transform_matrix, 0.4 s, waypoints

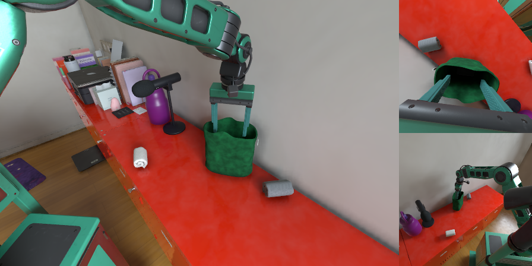R 708 501 845, -1 7 -100, -98 19 2, 92. Camera 672 -44 1228, -11 80 -59, 99 9 -6
matrix: -0.194 -0.981 -0.006 0.708 -0.979 0.193 0.068 0.501 -0.065 0.019 -0.998 0.845; gripper: 0.092

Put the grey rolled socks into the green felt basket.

matrix: -0.152 -0.988 -0.001 0.763 -0.984 0.152 0.098 0.447 -0.096 0.016 -0.995 0.897; gripper: 0.110
